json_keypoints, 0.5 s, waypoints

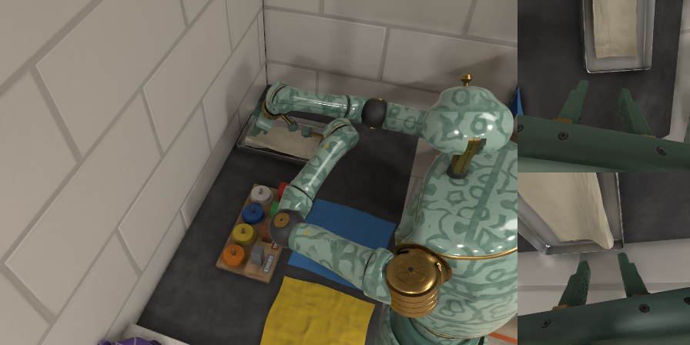R 736 -138 912, 50 -4 -86, -21 96 -17, 38. L 488 -150 929, 36 -41 -84, -5 -90 43, 41. Base. Camera 89 749 1987, 38 -52 -77, -84 -54 -5
{"right": {"points": [675.5, -133.1, 1015.2, 742.2, -165.9, 916.6, 729.9, -109.9, 906.8]}, "left": {"points": [444.3, -100.3, 1029.6, 486.3, -177.5, 942.3, 489.1, -122.3, 916.2]}, "base": [0.0, 0.0, 0.000]}

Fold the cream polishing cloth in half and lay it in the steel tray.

{"right": {"points": [688.2, -131.3, 996.3, 756.3, -162.3, 898.8, 744.9, -111.1, 889.1]}, "left": {"points": [423.6, -68.5, 1036.7, 447.7, -144.0, 941.1, 467.3, -86.1, 921.8]}, "base": [0.0, 0.1, -0.001]}
